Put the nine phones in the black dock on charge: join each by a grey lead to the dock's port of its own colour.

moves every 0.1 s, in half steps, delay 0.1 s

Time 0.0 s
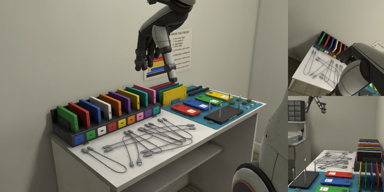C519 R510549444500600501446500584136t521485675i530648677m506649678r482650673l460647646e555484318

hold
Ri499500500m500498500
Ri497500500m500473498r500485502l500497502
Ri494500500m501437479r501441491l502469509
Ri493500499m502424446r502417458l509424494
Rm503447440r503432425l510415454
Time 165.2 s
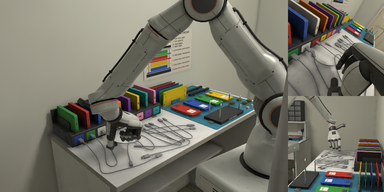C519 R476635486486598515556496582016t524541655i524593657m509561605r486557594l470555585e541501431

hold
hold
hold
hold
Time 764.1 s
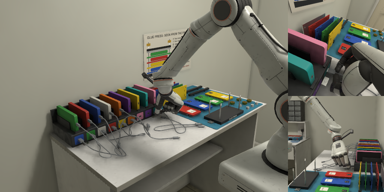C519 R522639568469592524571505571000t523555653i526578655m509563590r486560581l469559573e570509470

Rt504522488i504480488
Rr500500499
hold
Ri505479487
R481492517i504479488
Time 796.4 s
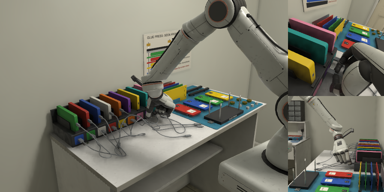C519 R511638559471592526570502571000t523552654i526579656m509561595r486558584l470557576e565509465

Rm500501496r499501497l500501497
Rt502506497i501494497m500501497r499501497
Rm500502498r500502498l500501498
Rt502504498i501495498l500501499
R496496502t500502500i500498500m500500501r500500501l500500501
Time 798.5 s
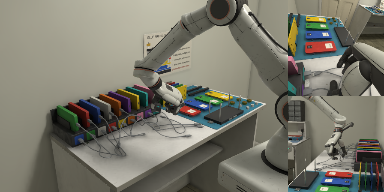C519 R528628548489593534599508509027t524532655i523600656m509561606r486557593l469557583e565507463

R535498495494546504500l501499501
R535500495492548503500
R532500497494548506500
R530500498494546506500
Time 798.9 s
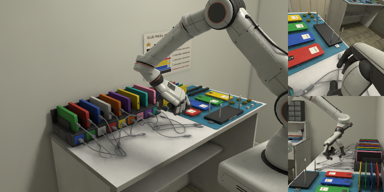C519 R535628547498595532596511473027t524533655i523600656m509561606r486557593l470555584e565511468

R530502496494546504500
R526504498494546504500
R526506500494546506500
R522506500494544506500
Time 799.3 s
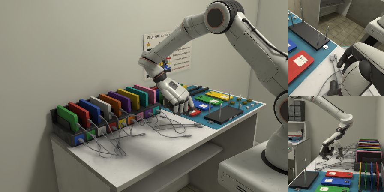C519 R542628546505596527580512441027t524533655i523600656m509561606r486557593l470555585e567515475

R520506500494546504500
R514508501494546504500
R512508503494544506500
R508508501494536506500
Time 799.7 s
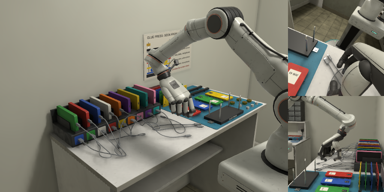C519 R546630546511597520554511417027t524533655i523600656m509561606r486557593l470555585e570520482

R504508498496526504500
R504506498498514502500
hold
hold
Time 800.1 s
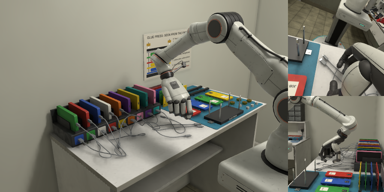C519 R547632546512598514536509407027t524533655i523600656m509561606r486557593l470555585e572524486

R502500498500500500500
R504500498
R516510497
R530518496500502500500
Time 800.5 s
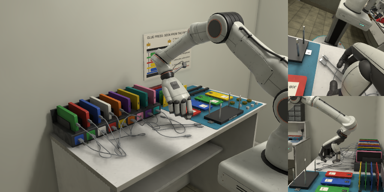C519 R547632546512598514535509407027t524533655i523600656m509561606r486557593l470555585e572524486

R539524495
R535522495500502502500
R520522496
R508522499
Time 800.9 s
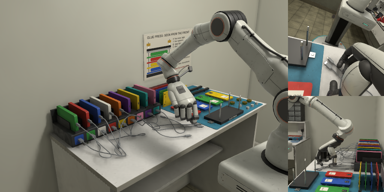C519 R554638545512598513534509406027t524533655i523600656m509561606r486557593l470555585e574523487

R502520498
R502514498
R502508496
R502506494
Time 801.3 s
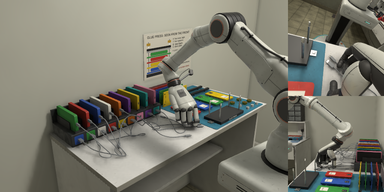C519 R555642545512598513534509406027t524533655i523600656m509561606r486557593l470555585e574524488

R503504492
R503502488i500501501
R503500484
R506500480i499503502
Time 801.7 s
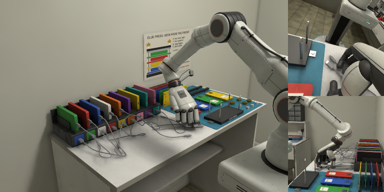C519 R555642543512598513534509406026t524533655i524598655m509561606r486557593l470555585e574524488

R506502480i499504502
R506502480i499504502
Ri499505503
hold
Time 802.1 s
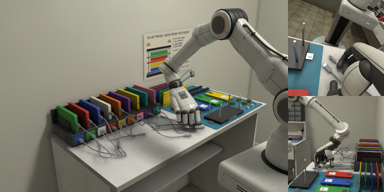C519 R556642540512598513534509406026t524533655i524598655m509561606r486557593l470555585e575521486

R502502496i499506503
R502502496
R502502496500502500500t500505500i500500502
R504506500496506500500t500507500i500496501
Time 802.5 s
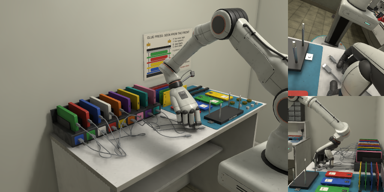C519 R556642540512598513534508406026t524533655i524599656m509561606r486557593l470555585e575521486

R508510503492512497500i500495500
R511510507492514497500i501495500
R513508511492514497500t501502500i500500499
R519506510490514499500i500501500
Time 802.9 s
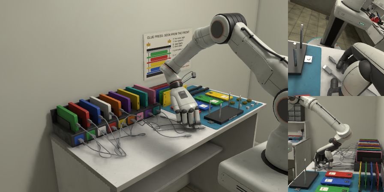C519 R557643540515599506526502403017t524540655i524595656m509561606r486557593l470555585e575525489

R521504508490516499500t501502500
R524500504490516497500t500502500
R524502500490514497500
R516502499t500502501
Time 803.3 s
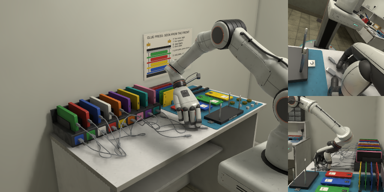C519 R561643541516599496515493401015t524543654i524597656m509561606r486557593l470555585e578531494

R508504499
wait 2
Rt501500501
hold
Rt501497500i500498499m500501499
Rt501499500i501496499m500500496r500501497l500501497
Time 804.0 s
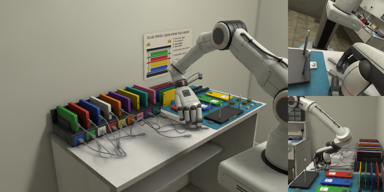C519 R562643541516599495513493401013t523545654i524597656m509561606r486557593l470555585e579532495

Rt501502499i501494498m500499495r500500496l501500496
Rm500500495r500500496l501501496
Rt501503500i500497499m500500495r500500496l501501496
Rt501503500i500498500m500500496r500500496l501501496
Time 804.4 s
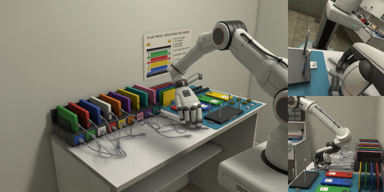C519 R562643541516599495513493401009t524546652i525591654m509561600r486557589l470556580e579532495

Ri500498500m500500496r500501496
Rt501503500i500498500m500500496r499501496l500501497
Ri500497500m500500496r499501496l500501497
Rt500503500m500500496r499501496l500501497
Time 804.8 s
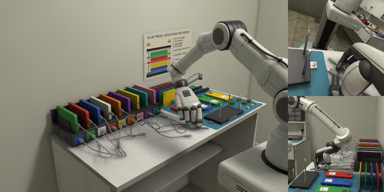C519 R562643541516599495513492401005t525549652i525588654m509561594r486558584l470558576e579532495

Rt500503500i500498500m500501497l500501497
Rt500503500i500498500m500502497r500502498l500501498
Ri500498500
Rt500501500m500501501r500501500l500500501
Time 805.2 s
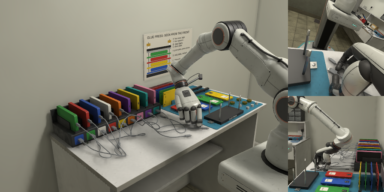C519 R562643541516598494513492401002t525551652i525586655m509563590r486559580l469559573e579532495

Rt500497501i500501501m500499507r500500505l501499502
Rt500493502i500503502m500497511r500496508l501498506
Ri499504501m500500509r500498510l501497510
Rt499492503i499503501m500500509
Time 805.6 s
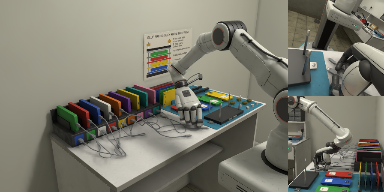C519 R562643541516598494513492401004t525549653i525588656m509561599r486557587l470557577e579532495

Rt499493502m500501505r500501505l500499506
Rt499493503l500500502
R502500500t499493503i500499500m500500501
R504500500
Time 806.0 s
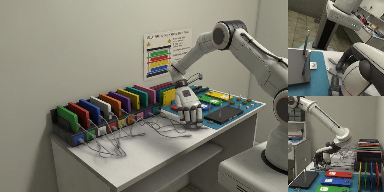C519 R562643541516599494513492401009t524546653i525590657m509562605r486557593l469556585e579532495

R508500499498500500500t500494503
R510500499
R512498499498500498500
R510500499
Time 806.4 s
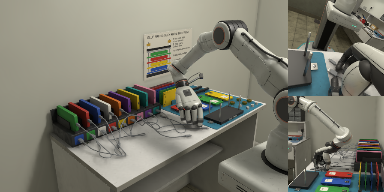C519 R563643541516598494513492401013t524542655i525590657m509562605r486557593l469556585e579531495

Rt501499501
R504502498498500500500
Rt502500501
Ri500499500
Rt502506500i501495500
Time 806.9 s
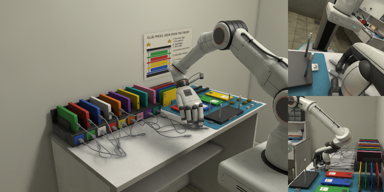C519 R564642541517598493513491401013t523541656i525590657m509562605r486557593l469556585e580531495

R506504496500502500500t501506499
Ri501495500
R504502496498502500500t500503500i500495500
Rt500502500i500495500
